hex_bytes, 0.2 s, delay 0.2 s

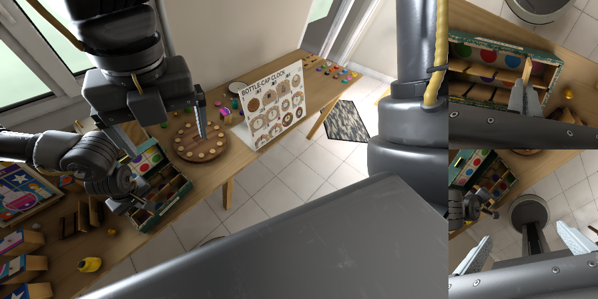R -97 216 176, 0 100 0, 94 0 34, 110. L -280 563 172, -5 100 3, -65 -1 -76, 4. Base. Head -20 54. Camera 661, 0 81 58, 100 0 0

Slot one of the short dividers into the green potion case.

8008008008008008000007F980382F7FB847800FFE800800800800800
